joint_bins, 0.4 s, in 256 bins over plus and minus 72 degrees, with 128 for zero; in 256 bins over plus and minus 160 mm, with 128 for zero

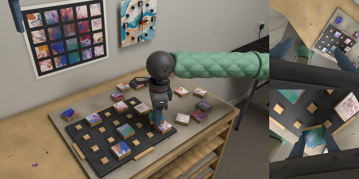R joints 88 73 -80 123 93 -98 10, 621 -399 81, 0 -1 -100, 64 -77 1, 47. L joints 119 9 -92 59 -66 106 -128, 872 -67 430, 0 0 -100, 0 -100 0, 110. Torso joints 560. Camera 334 146 611, 48 -68 -56, -81 -58 1

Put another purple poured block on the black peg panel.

129 116 127 129 128 128 207 95 128 128 128 128 128 128 128 255 128
